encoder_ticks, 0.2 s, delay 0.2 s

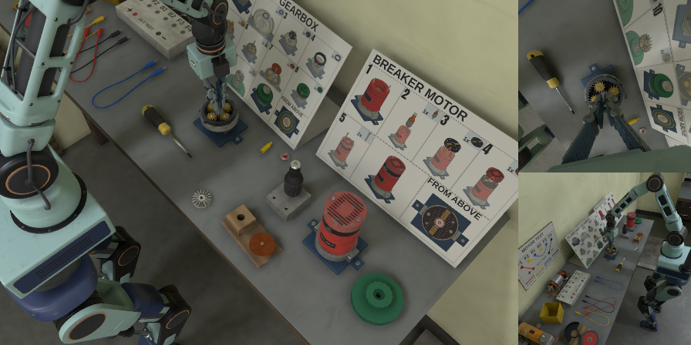R joints 9 28 15 111 -11 42 -67, 485 27 97, 0 0 -100, 98 -18 0, 6. Torso joints 389. Base. Camera 16 -643 1005, 37 41 -84, 74 -67 0
2151,2371,2223,3310,1921,2525,1291,6,389,0,0,2048

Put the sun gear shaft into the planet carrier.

2150,2372,2222,3310,1921,2524,1291,20,388,0,0,2048
